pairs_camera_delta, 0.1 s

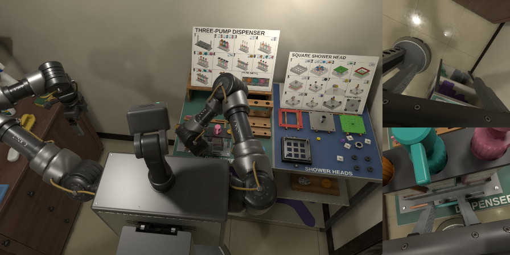R 53 96 1334, 13 12 99, 99 9 -14, 43. L -447 -27 1152, 5 58 81, -5 -81 59, 110. Base. Camera 2057, -6 -59 -81

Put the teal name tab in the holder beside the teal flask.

R: position x=+2 y=+5 z=+11 rotation rx=+0.1 ry=-0.2 rz=+0.0 grip=-6 | L: position x=+0 y=+0 z=+0 | base forward=+0 left=+0 turn_left=+0.0
